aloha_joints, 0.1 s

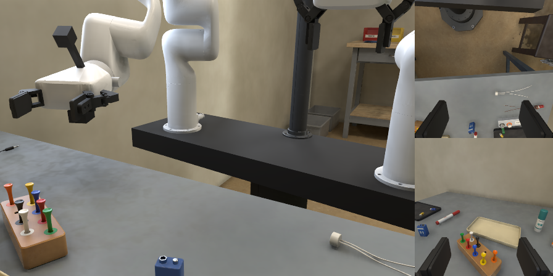R joints 33 16 -12 128 167 50 -170, 640 -73 153, 86 51 -8, 51 -86 1, 85. L joints 71 -50 -38 134 -28 89 -132, 350 259 244, 0 0 -100, -5 100 0, 89. Camera 905 435 273, -75 -59 -31, -62 79 0
[1.235, -0.874, -0.662, 2.341, -0.493, 1.555, -2.312, 1.00, 0.573, 0.272, -0.206, 2.234, 2.923, 0.867, -2.969, 0.95]

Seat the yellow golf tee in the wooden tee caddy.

done
